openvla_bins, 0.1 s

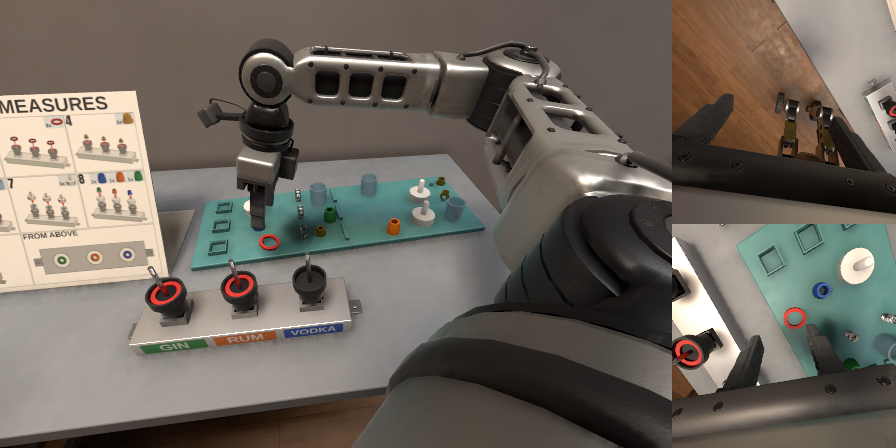R -119 -24 480, -20 73 65, 7 -65 76, 50. L -473 73 76, 0 76 65, 68 -48 56, 110. Base. Head -47 41. Camera 1284, 0 -76 -65

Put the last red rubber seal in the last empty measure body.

129 137 137 128 129 130 115 128 128 128 128 128 128 255 128 128 128 128 128
